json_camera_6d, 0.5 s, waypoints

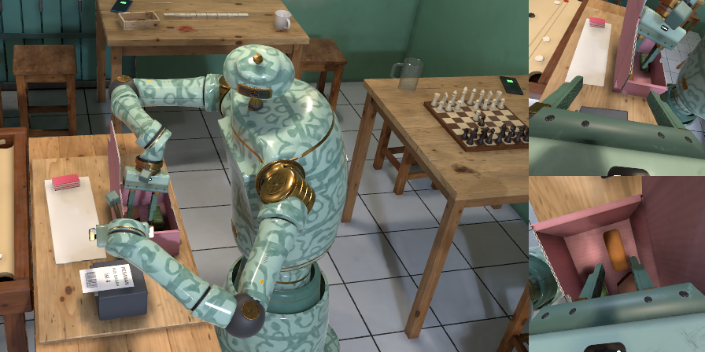R -322 99 1841, -21 94 28, -94 -11 -33, 44. L -336 128 1653, -26 0 97, 97 -5 26, 110. Base. Camera 1248, 12 -82 -57
{"right": {"position": [-0.322, 0.099, 1.841], "rotation": [0.277, 0.332, -0.902, -0.938, -0.111, -0.329], "gripper": 0.044}, "left": {"position": [-0.336, 0.128, 1.653], "rotation": [-0.045, -0.999, -0.015, 0.966, -0.047, 0.255], "gripper": 0.110}, "base": [0.000, 0.000, 0.000]}

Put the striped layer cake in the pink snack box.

{"right": {"position": [-0.318, -0.060, 1.876], "rotation": [-0.143, 0.320, -0.937, -0.955, -0.292, 0.047], "gripper": 0.044}, "left": {"position": [-0.336, 0.128, 1.653], "rotation": [-0.044, -0.999, -0.014, 0.966, -0.046, 0.256], "gripper": 0.110}, "base": [0.000, 0.000, 0.000]}
